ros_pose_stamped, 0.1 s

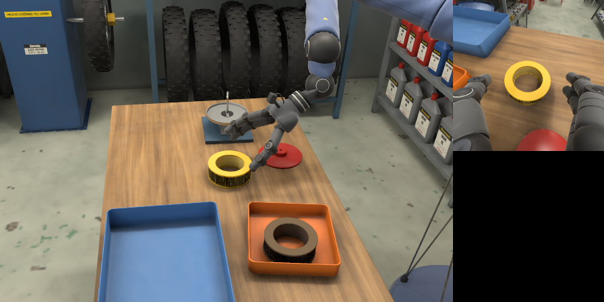R 791 -226 87, 80 8 -60, 10 -100 0, 146, tips 0 -85 177, 15 84 178, -15 83 178. Camera 1122 793 805, -22 -80 -56, -97 25 3
pose: {position: {x: 0.7914, y: -0.2263, z: 0.0871}, orientation: {x: -0.893, y: -0.042, z: -0.449, w: 0.022}}
gripper: {position: 0.1456}
thumb: {thumb_x: 0.0000, thumb_y: -0.0847, thumb_z: 0.1770}
index: {index_x: 0.0152, index_y: 0.0837, index_z: 0.1785}
middle: {middle_x: -0.0152, middle_y: 0.0832, middle_z: 0.1783}

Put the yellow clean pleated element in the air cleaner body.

pose: {position: {x: 0.8103, y: -0.2251, z: 0.0568}, orientation: {x: -0.892, y: -0.042, z: -0.449, w: 0.023}}
gripper: {position: 0.1439}
thumb: {thumb_x: 0.0000, thumb_y: -0.0826, thumb_z: 0.1770}
index: {index_x: 0.0152, index_y: 0.0822, index_z: 0.1785}
middle: {middle_x: -0.0152, middle_y: 0.0812, middle_z: 0.1784}
